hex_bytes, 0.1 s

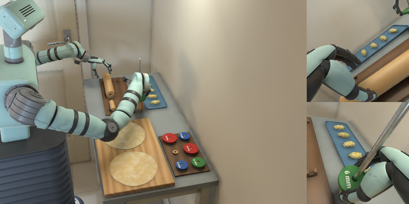R -33 896 1371, -29 93 22, 60 0 80, 51, tips 13 5 105, 18 68 105, 4 69 105. L -239 888 1576, 34 92 -16, -93 31 -21, 58, tips 13 -4 105, 18 -74 105, 3 -75 106. Base. Camera 979, 2 56 83, 100 -3 0

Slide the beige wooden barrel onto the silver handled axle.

8008008008008008008E28008008008008008008008008007FF7FE8817F38167F847C800800800800800800800800800800800800
